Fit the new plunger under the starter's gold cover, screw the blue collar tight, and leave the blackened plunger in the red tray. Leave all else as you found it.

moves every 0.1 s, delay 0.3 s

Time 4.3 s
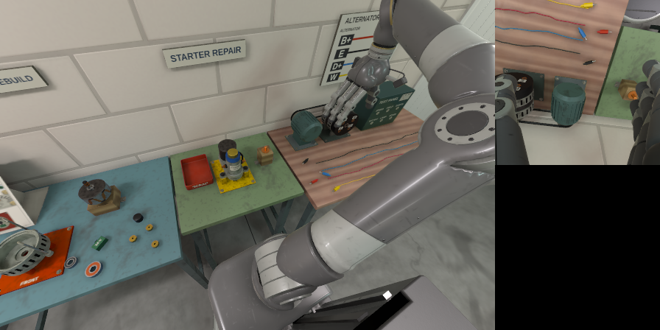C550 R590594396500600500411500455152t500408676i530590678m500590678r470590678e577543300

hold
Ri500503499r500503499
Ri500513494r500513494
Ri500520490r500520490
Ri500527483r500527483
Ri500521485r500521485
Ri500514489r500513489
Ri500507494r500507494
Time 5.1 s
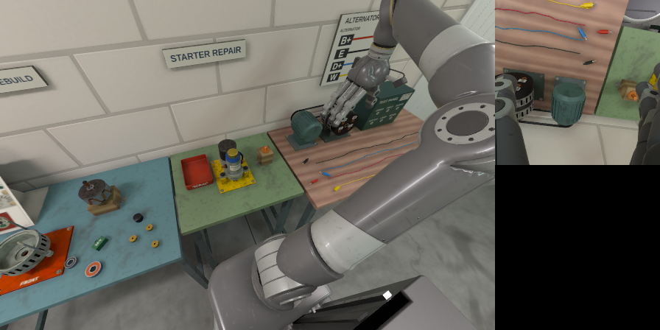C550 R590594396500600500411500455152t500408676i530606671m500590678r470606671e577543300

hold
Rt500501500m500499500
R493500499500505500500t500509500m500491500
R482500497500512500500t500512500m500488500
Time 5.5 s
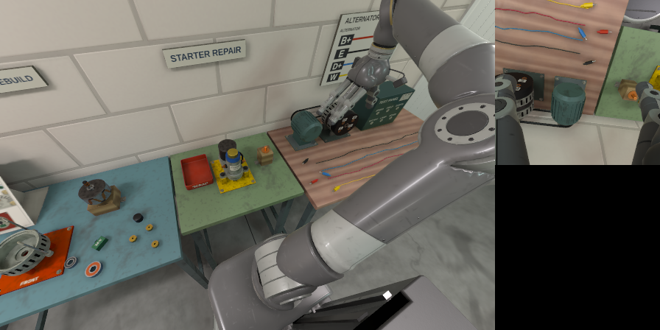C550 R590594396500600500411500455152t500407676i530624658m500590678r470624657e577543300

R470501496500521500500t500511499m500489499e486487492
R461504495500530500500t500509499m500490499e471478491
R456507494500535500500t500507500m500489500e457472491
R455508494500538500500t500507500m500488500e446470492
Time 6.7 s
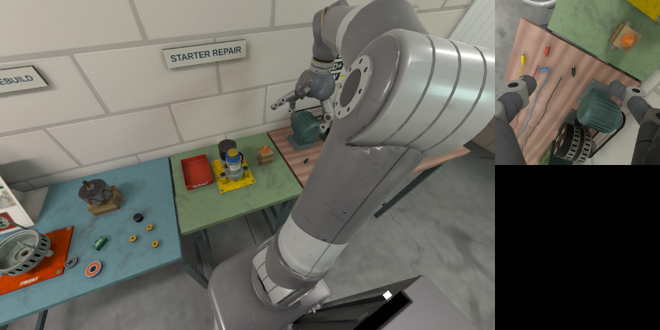C550 R548601390500600500434500575093t500435676i530625657m500551678r470625657e535523293

R464508495500539500500t500510500
R465508495500538500500t500501500i500499501m500493500r500499501
R465508495500537500500t500510499i500494505m500479497r500494505
R465509495500537500500t500503500i500500501m500497500r500500501
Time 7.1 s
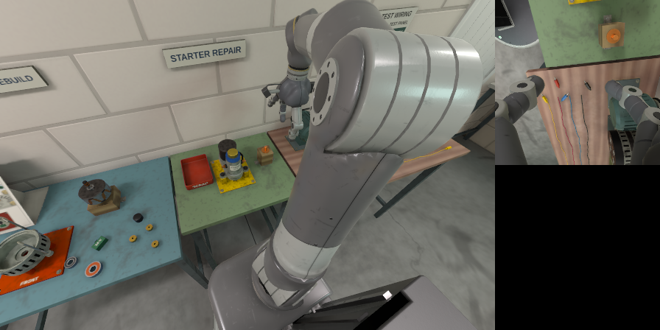C550 R531605388500600500489500599079t500445676i530625657m500547678r470625657e527521291

R464509496501536501500t500503500i500502499m500507501
R464509495501536501500m500512501
R464509495500535500500
R464510495500534500500r500501499
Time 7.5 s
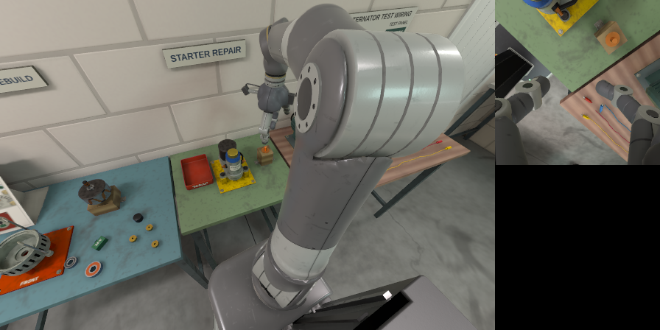C550 R516609386501600499545500589062t500452676i530622659m500537677r470622659e523521290

R463511496500534501500
R462511495500533501500i500502498
R462511495500531500500e504502510
R469511496501525500500e504502510
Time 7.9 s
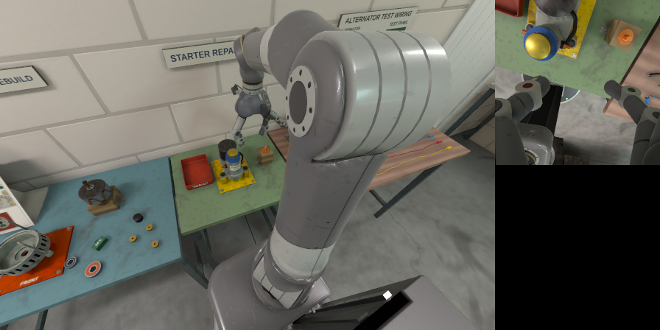C550 R500614384501600500585500553071t500451676i530623659m500546678r470624657e521521290

R480509497501516501500
R490505498500508501500i500503497
hold
hold
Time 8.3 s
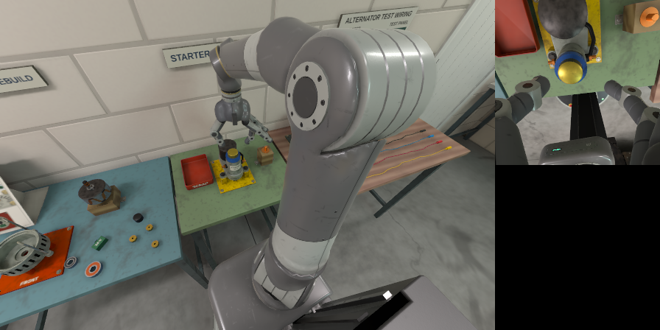C550 R485618382501600500599499514072t500451676i530623659m500546678r470624657e522522294

R501500500
hold
R500503500500506500500
R500506500500514500500
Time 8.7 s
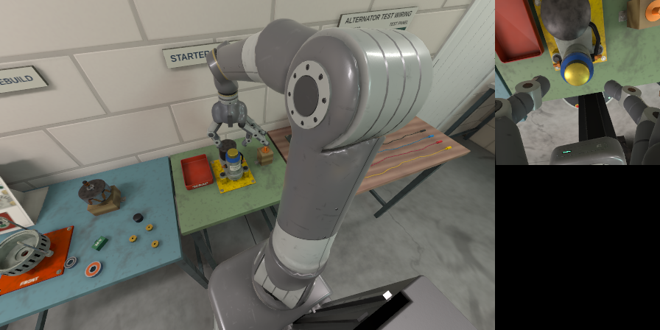C550 R483619381500600500600500510072t500451676i530622659m500546678r470624657e523522295

R500509500501521500500
R500511500501528500500
R500512500500531500500
R500512499500531500500
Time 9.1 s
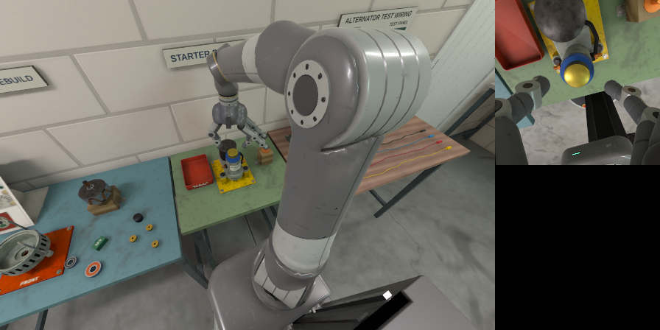C550 R483621381500600500600500495072t500451676i530622659m500546678r470624657e523522296

R500512500500531500500
R499512499500531500500
R500513500500531500500
R500513500500531500500
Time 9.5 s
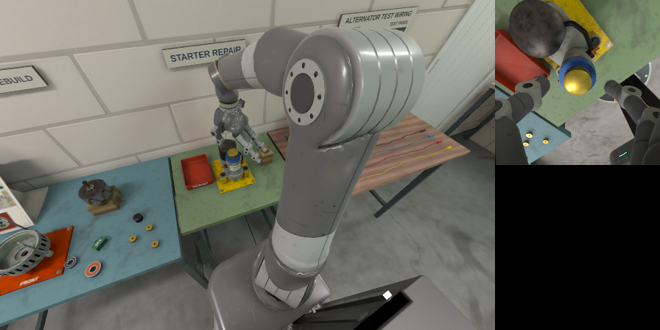C550 R483627381500600500587500450072t500451676i530622659m500546678r470624657e522522297

R500511499500528500500e502501505
R500508499500522500500e502501503
R501505500501513500500e501501502
R500502500500505500500
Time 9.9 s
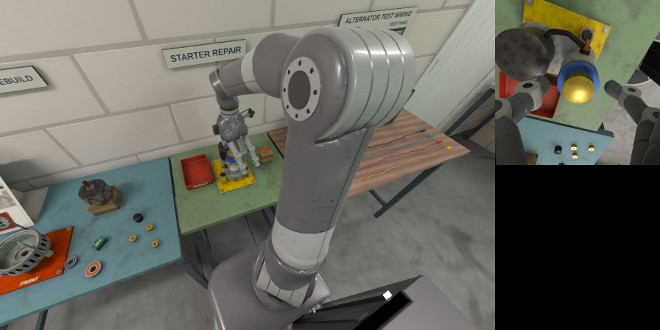C550 R483632381500600500559500419072t500451676i530622659m500546678r470624657e522523299

hold
hold
Rt500502500i500502498m500498500
Rt500510500m500490500
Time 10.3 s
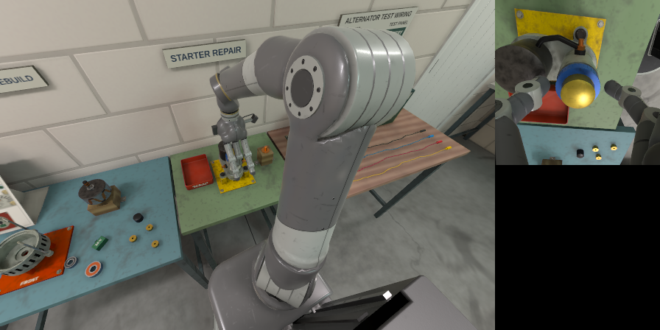C550 R483634381500600500539500408072t500451676i530622659m500547678r470624657e523523301

Rt500512500m500488500
Rt500512500i500503497m500488500
Rt500504499i500503498m500493499r500499501
Rt500513497i500499500m500478494r500495505
Rt500524492i500496503m500461485r500493506
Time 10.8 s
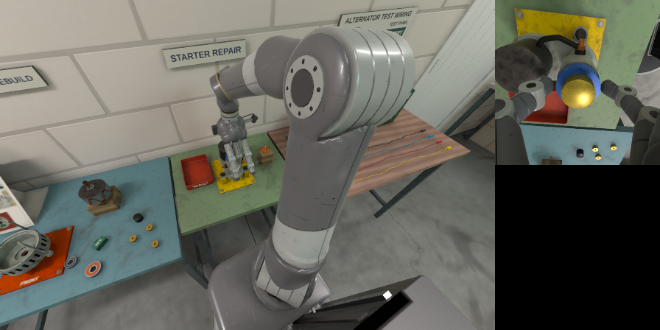C550 R483634381500600500539500408058t500458676i530621660m500539678r470624657e523523301

Rt500529490i500492506m500456481r500493506
Rt500531490i500492506m500454481r500492506
R500499500501496500500i500492506r500492506
R500499500501490500500i500492505r500492506
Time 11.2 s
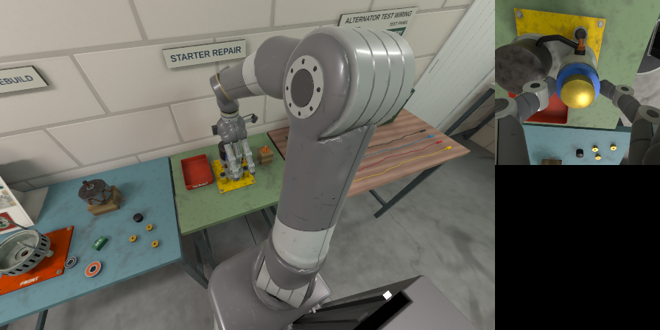C550 R483634381500600500539500408051t500462676i530620661m500537678r470621660e523523301

R500499500500481500500i500492505r500492505
R500499500500472500500t500529490i500492505m500455482r500492505
R500499500500463500500i500492505
R500499500500455500500i500492504r500494503
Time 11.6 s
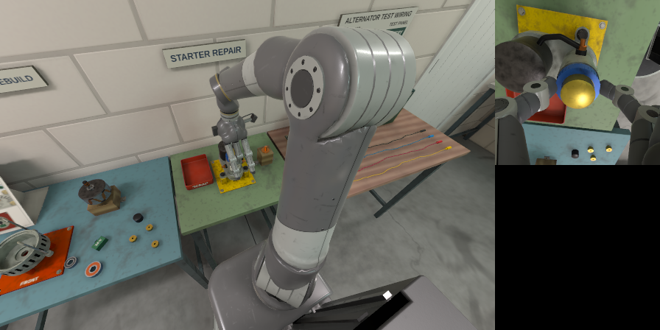C550 R483634381500600500546500411050t500462675i530610668m500536677r470611668e523523300

R500499500500452500500e506501502
R500499500500451500500t500529491i500495502r500496502
R501499500500450500500i500496502r500496502
R501499500500450500500e508501502
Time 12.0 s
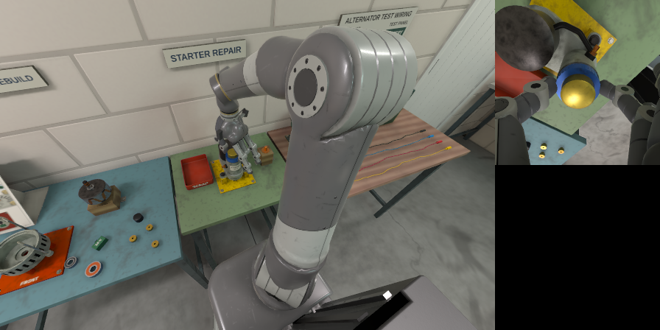C550 R483634381500600500581500441050t500462675i530602673m500536677r470604672e524523301

R501499500500451500500
R501499500500450500500m500456483r500497501e511502504
R501499500500449500500
R501499500500449500500
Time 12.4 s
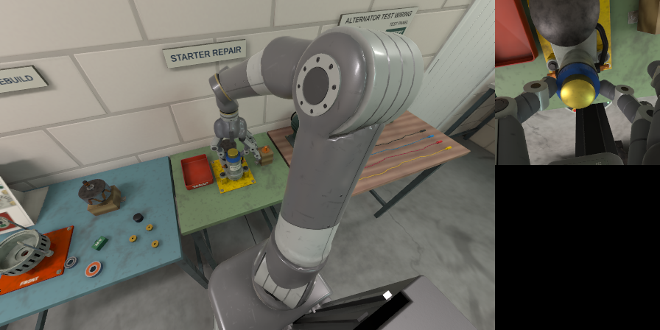C550 R483634381500600500597500522050t500462675i530595676m500536677r470598675e527524303

R501499500500449500500e516505507
R501499500500448500500
R501499501500447500500
R501499501500446500500e522509512
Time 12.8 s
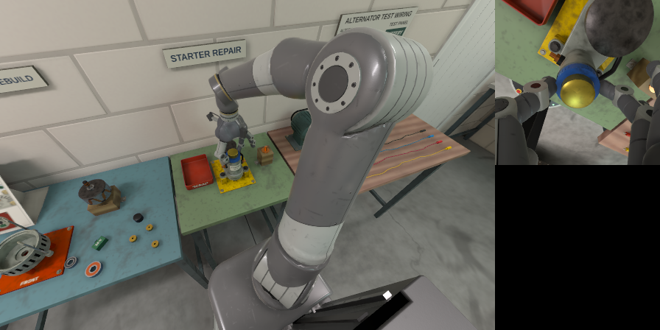C550 R483634381500600500554500584050t500462675i530594677m500536677r470595676e532525304

R501499501500446500500
R501499501500446500500
R501499501500446500500e522513515
R501499501500446499500
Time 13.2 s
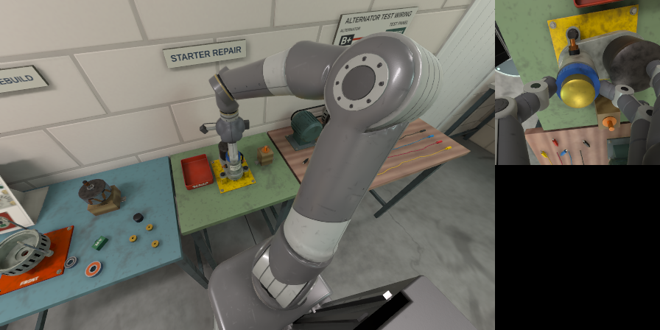C550 R483634381500600501486499599050t500462675i530594677m500536677r470595676e541528309

R500499501500447500500
R500499501500449500500e519515515
R500499501500449500500
R500499501500448499500
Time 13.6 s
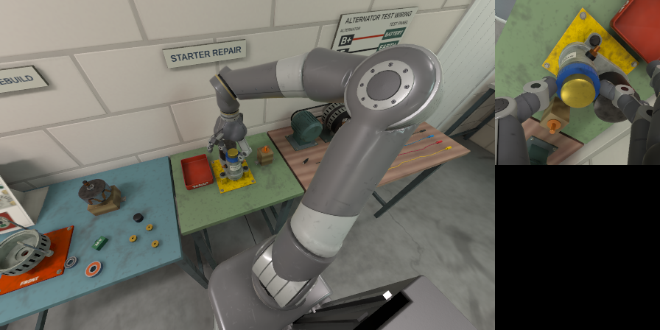C550 R483634380500600500411500547050t500463675i530594677m500536678r470595676e550533314

R500499500500449499500t500528491m500457483
R500500500500450500500e512513511
R500499500500450500500
R500499500500451499500
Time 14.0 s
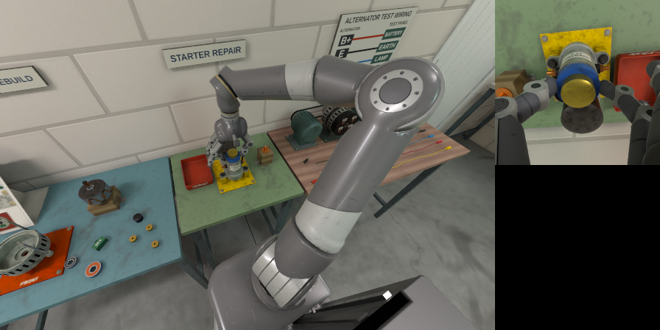C550 R483634381500600500405500469050t500463675i530594677m500537678r470595676e557540320

R499500500500453499500e507511509
R500499500500458500500
R500499500500466500500
R500500499500482500500
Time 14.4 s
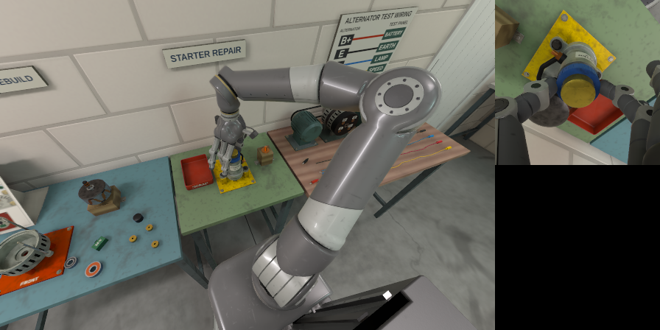C550 R483634381500600500453500412050t500463675i530594677m500537678r470595676e562545324

R500500499500495500500
hold
hold
Rt500520495m500469491
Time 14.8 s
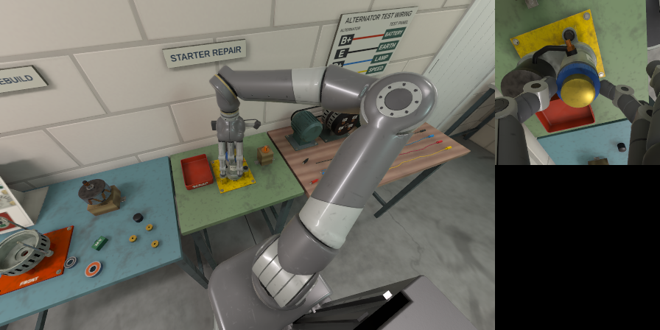C550 R483634381500600500500500400050t500463675i530594677m500536678r470595676e565548327

R500499500500502500500t500506499m500490498
Rt500499500m500501500
R500500499500503500500t500498500m500502500
R500500499500509500500t500497500m500503500
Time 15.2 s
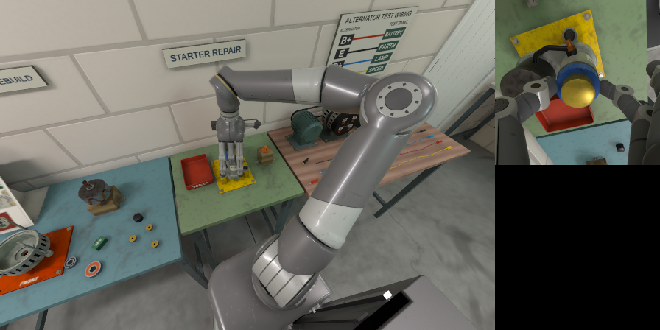C550 R483634381500600500500500400051t500462676i530594677m500537678r470595676e564548326

R500500500500516500500t500496500i500502499m500503500r500502499
R500500500500524500500t500494500i500516492m500504500r500515492e498496498
R500500500500531500500t500495500i500523487r500517491
R500500500500539500500t500497500i500521486r500516490
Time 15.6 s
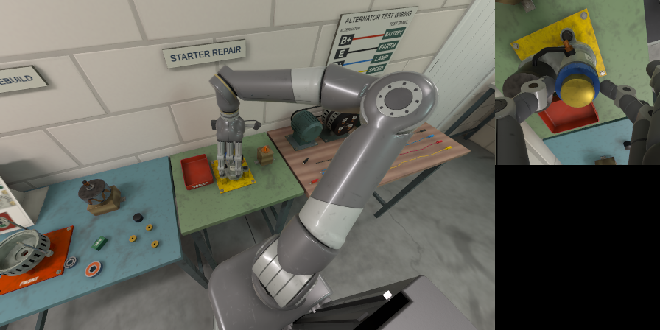C550 R483634381500600500489500401057t500459676i530594677m500540678r470595676e564547326

R500499500500545500500t500499500i500514489r500515489e492491492
R500499500500549500500i500508493r500513490
R500500500500550500500i500509492
R500500500500551500500i500508493e489488490
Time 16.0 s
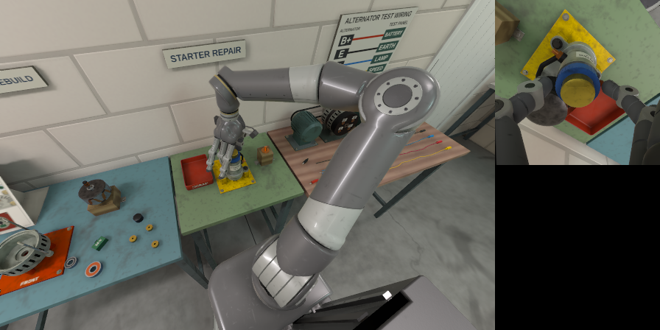C550 R483634381500600500441500420065t500454676i530616664m500543678r470613666e562544324

R500500500500551500500i500505496r500501499
R501500500500551500500i500503497
R500499499500552500500
R500499499500553501500r500501499e485488487
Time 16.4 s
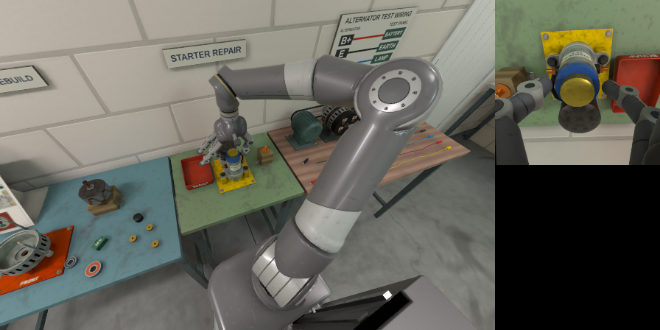C550 R483634381500600500401500485065t500454676i530623659m500543678r470624658e557539320

R500500500501553501500
R500500500500553500500
R499499500500554500500e479489488
R499499500500554500500
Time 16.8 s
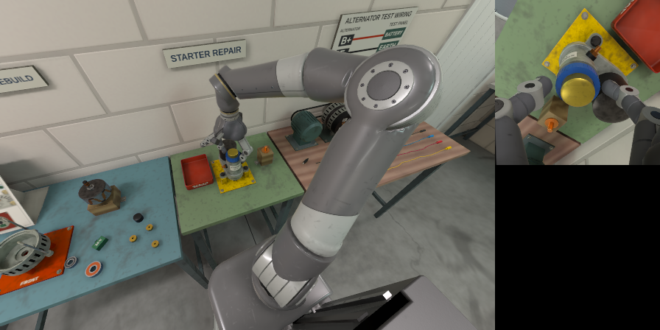C550 R483633381500600500415500552065t500454676i530625657m500543678r470624657e550533314

R501500500500554500500
R500500500500553500500e481492488
R500500500501553500500
R501500500501553500500e485494491
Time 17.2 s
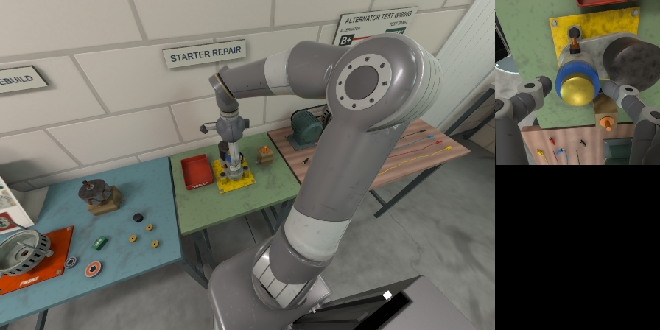C550 R483633381500600500482500598065t500454676i530625657m500543678r470625657e540528309

R500500500500552501500
R500500500500551501500
R500500500500551500500
R499499500500550500500e492499496
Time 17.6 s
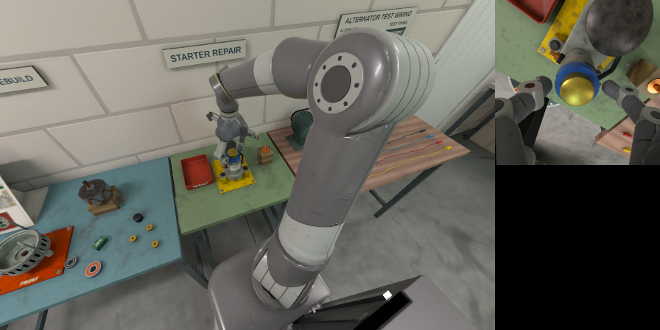C550 R483633381501600500560499580065t500454676i530625657m500543678r470625657e532525304

R499500500500550500500
R501500500500551500500
R500500500500550500500
R500500500500549499500
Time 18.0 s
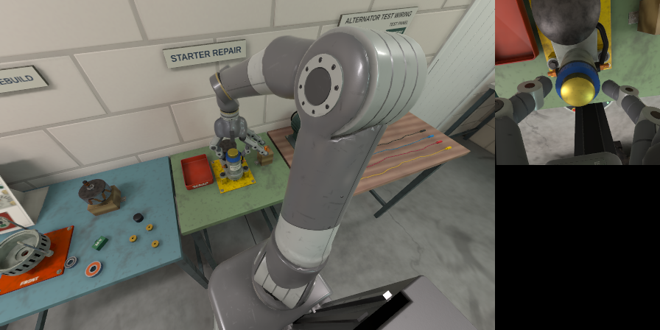C550 R483633381500600500600500505065t500454676i530625657m500543678r470625657e527524302

R500500500500548499500e497499499
R500499500500542500500
R501500500500534500500
R500500500500519500500
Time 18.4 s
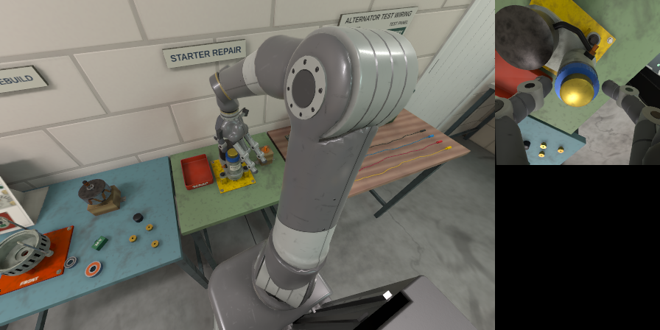C550 R483633381500600500575500434065t500454676i530625657m500543678r470625657e523523300

hold
R500500500500500500500
hold
Rt500504500m500496500
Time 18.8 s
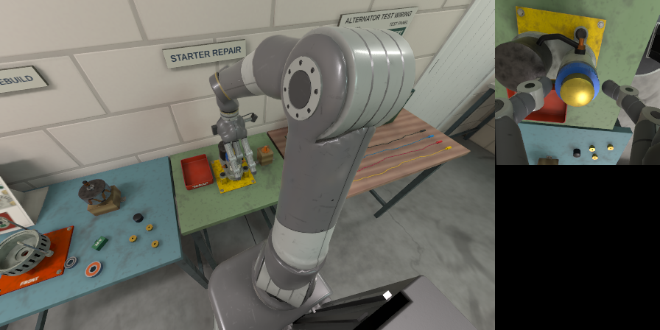C550 R483633381500600500541500409065t500454676i530625657m500543678r470625657e522523300

Rt500511500m500489500
Rt500508499i500498502m500489498r500497502
Rt500502500i500500501m500498500r500499500
Rt500508498i500498502m500488497r500499501
Rt500520495i500496504m500470491r500497503
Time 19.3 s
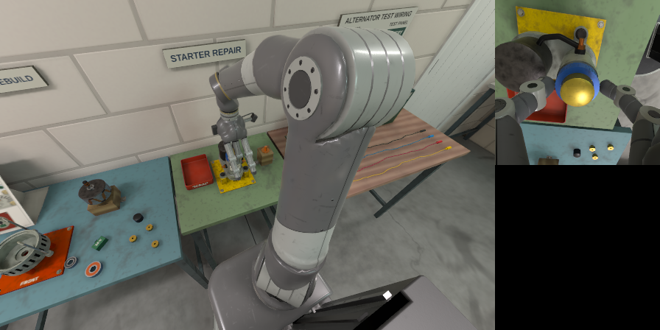C550 R483633381500600500542500409055t500460676i530625657m500538678r470625657e522523300

Rt500530490i500492506m500455482r500494505
Rt500530490i500491507m500455481r500492506
R500499500500498500500t500531490i500492506m500454481r500492506
R500499500500486500500i500492505r500492506
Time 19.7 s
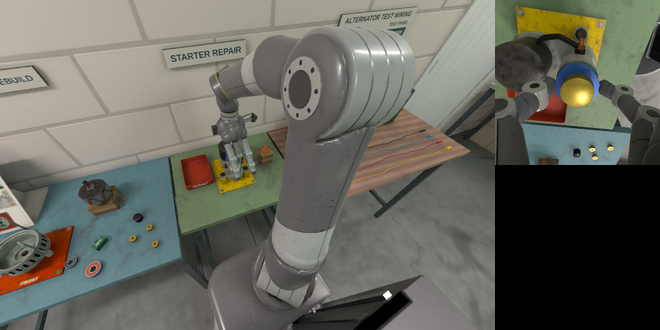C550 R483633381500600500542500409051t500461675i530621660m500536677r470622659e522523300

R500499500500473500500i500492505m500455481r500492505
R500499500500462500500t500530491i500492505m500455482r500492505e505501501
R500499500500454500500t500529491i500492505m500456482r500492505
R501499500500451500500i500492505r500492505
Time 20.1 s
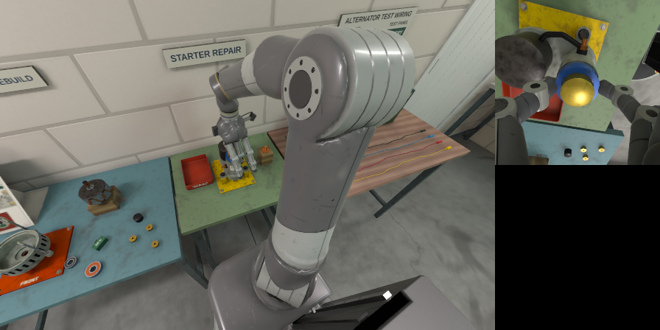C550 R483633381500600500550500413050t500462675i530612667m500536677r470613666e522523300

R500499500500451500500i500494503r500492504e507500502
R500499500500451500500r500492504
R501499500500450500500
R500499500500449500500i500497501m500456483r500496502e509502503
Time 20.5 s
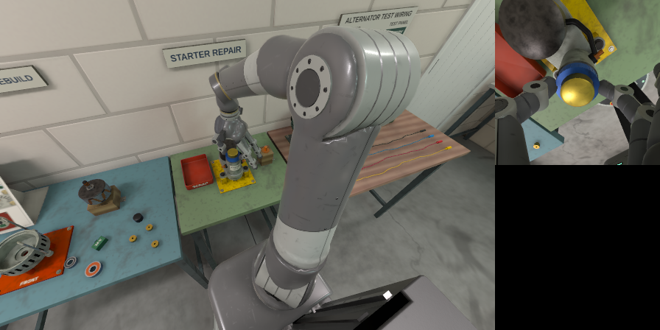C550 R483633381500600500593500462050t500462675i530602673m500536677r470603672e524523301

R500499500500449500500
R501499500500449500500
R501499500500449500500e514503506
R501499500500448500500
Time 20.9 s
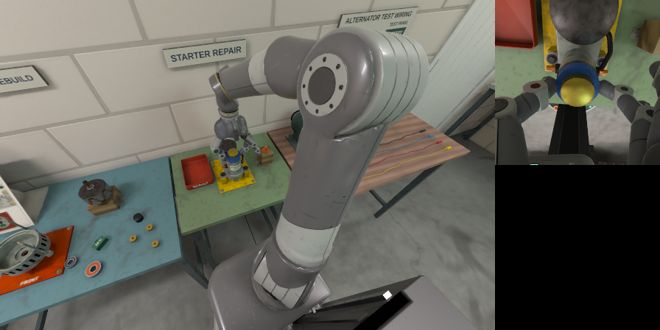C550 R483633381500600500593500538050t500462675i530597675m500536677r470596676e528524302

R501500500500447500500e518506509
R500499500500447500500t500528491i500499500m500457483
R501499500500447500500
R501500500500446500500e522510513
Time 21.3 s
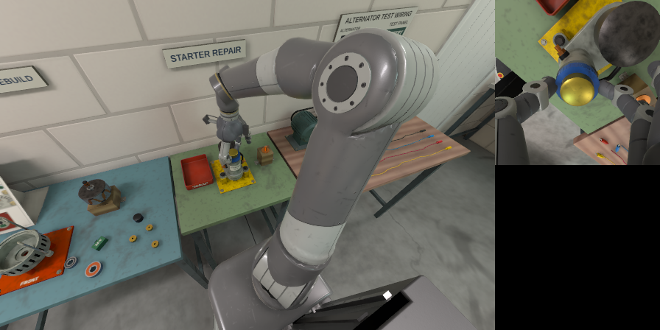C550 R483633381500600501529500596050t500462675i530596676m500536678r470595676e533525304

R500500500500446499500
R501499500500447499500e523513515
R500499500500446500500
R501500500499447500500
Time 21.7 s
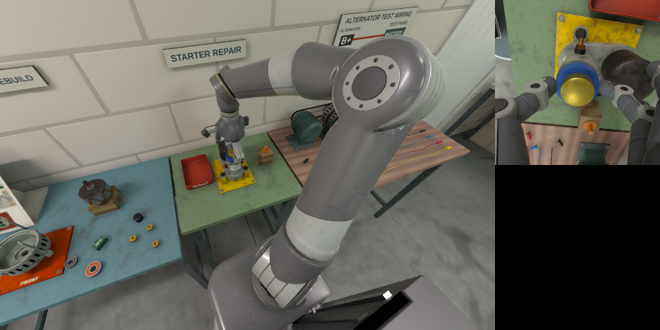C550 R483633381500600500449499586050t500462675i530594676m500536678r470595676e542529309

R501499500500448500500
R500499500500449499500
R500500500500449499500e515514513
R500499500500449500500t500527492m500458484
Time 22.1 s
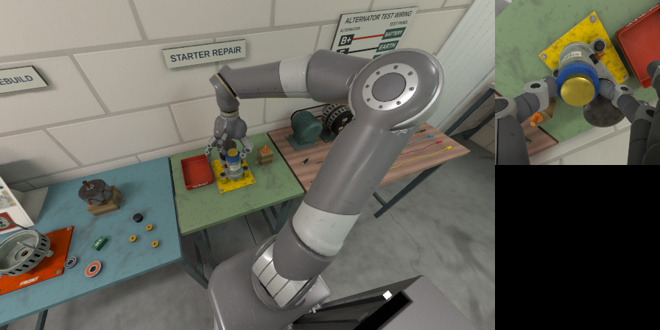C550 R483633381500600500402500521050t500462675i530594676m500536678r470595676e552535316

R501499500500450500500
R500499500500451499500
R500498500500451499500e509511510
R500498500500451500500
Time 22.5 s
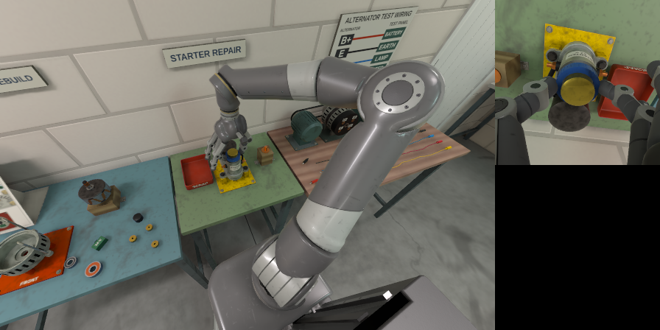C550 R483633381499600500416500446050t500462675i530594676m500536678r470595676e559541321

R500498500500457500500
R500497500500464500500
R500497500500477500500
R501497500501491500500
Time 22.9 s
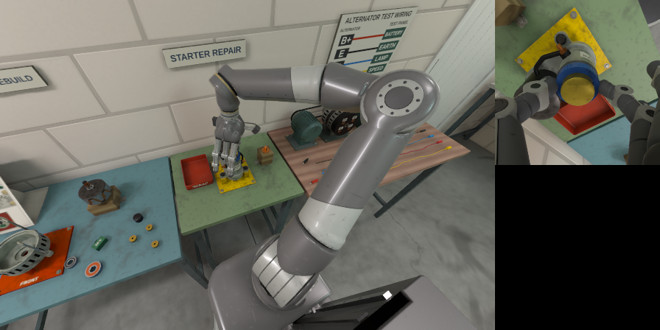C550 R483633381500600500475500403050t500462675i530594676m500536678r470595676e563546325

hold
hold
R500500500500500500500
hold
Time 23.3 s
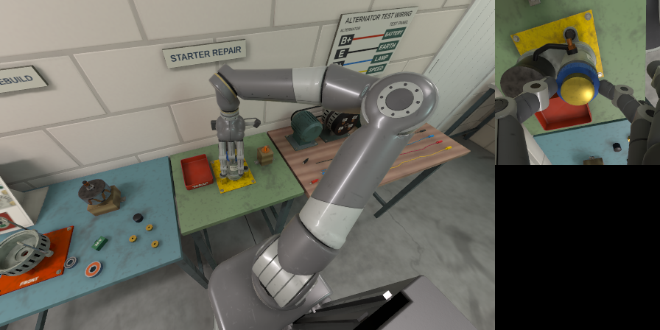C550 R483633380500600500503500400050t500462675i530594676m500536678r470595676e565547326

hold
hold
R500500500
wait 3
R500498500500501500500t500522494m500464488
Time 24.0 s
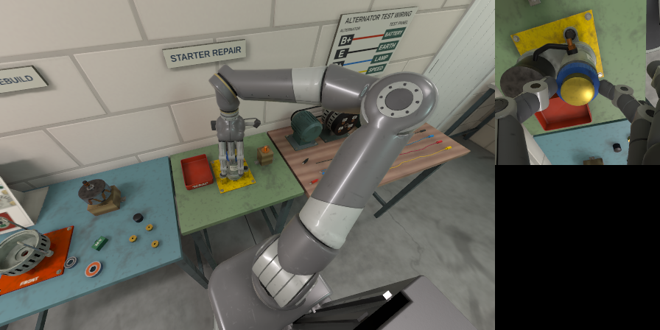C550 R483633381500600500503500400050t500462675i530594676m500536678r470595676e564547326

R500497500500502500500t500510498m500484496
R500497500500502500500t500499500m500501500
R501498500500503500500t500498500m500502500
R500498500500509500500t500497500m500502500
R500499500500515500500t500496500m500503500
R500500499500523500500t500494500i500513494m500505500r500512494
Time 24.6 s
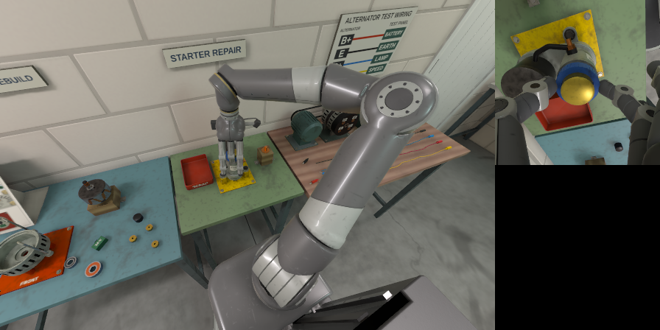C550 R483633381500600500501500400053t500461676i530594676m500537678r470595676e564547326

R500500500500532500500t500496500i500520489r500517491
R500500500500540500500i500520488r500517490e494492494
R500500500500546500500i500516489m500501500r500516489
R500500500500549500500i500511491r500514490
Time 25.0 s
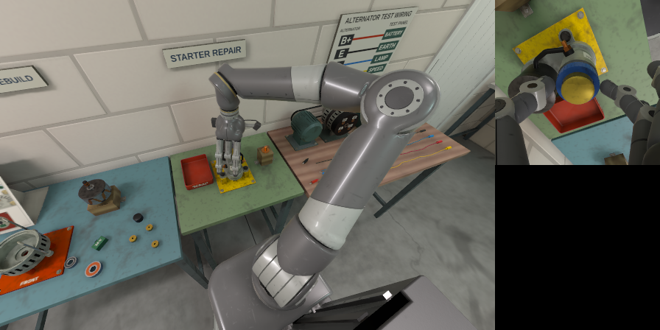C550 R483632381500600500478500402061t500457676i530598675m500541678r470597675e563545325

R500500499500550500500i500507494r500510492e489489490
R500500499500551500500
R500500500500551500500i500503497r500502498
R500500500500551500500r500503497
